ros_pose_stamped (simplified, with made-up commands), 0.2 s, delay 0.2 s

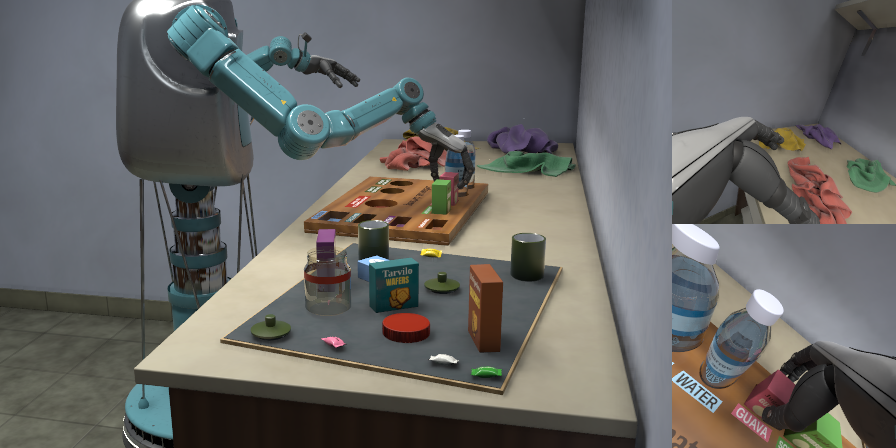R 613 -194 78, 0 2 -100, 90 -43 0, 41, tips 16 19 125, 23 75 126, 6 74 125. L 429 430 247, 71 -41 -57, -50 -86 0, 96, tips 15 12 123, 21 -106 124, 4 -106 125. Base. Camera 245 -1906 484, 6 96 -28, 100 -7 -2
right_pose: {position: {x: 0.6133, y: -0.1937, z: 0.0775}, orientation: {x: -0.845, y: -0.535, z: -0.007, w: 0.006}}
right_gripper: {position: 0.0409}
right_thumb: {thumb_x: 0.0158, thumb_y: 0.0187, thumb_z: 0.1247}
right_index: {index_x: 0.0235, index_y: 0.0749, index_z: 0.1259}
right_middle: {middle_x: 0.0057, middle_y: 0.0742, middle_z: 0.1253}
left_pose: {position: {x: 0.4292, y: 0.4302, z: 0.2466}, orientation: {x: 0.856, y: -0.231, z: 0.447, w: 0.120}}
left_gripper: {position: 0.0960}
left_thumb: {thumb_x: 0.0152, thumb_y: 0.0120, thumb_z: 0.1231}
left_index: {index_x: 0.0212, index_y: -0.1057, index_z: 0.1242}
left_middle: {middle_x: 0.0041, middle_y: -0.1062, middle_z: 0.1253}
base: {forward: 0.0000, left: 0.0000, turn_left: 0.000}

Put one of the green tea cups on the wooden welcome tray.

right_pose: {position: {x: 0.6133, y: -0.1936, z: 0.0815}, orientation: {x: -0.845, y: -0.535, z: -0.007, w: 0.006}}
right_gripper: {position: 0.0440}
right_thumb: {thumb_x: 0.0148, thumb_y: 0.0170, thumb_z: 0.1247}
right_index: {index_x: 0.0235, index_y: 0.0758, index_z: 0.1259}
right_middle: {middle_x: 0.0067, middle_y: 0.0759, middle_z: 0.1253}
left_pose: {position: {x: 0.4291, y: 0.4303, z: 0.2466}, orientation: {x: 0.856, y: -0.231, z: 0.447, w: 0.120}}
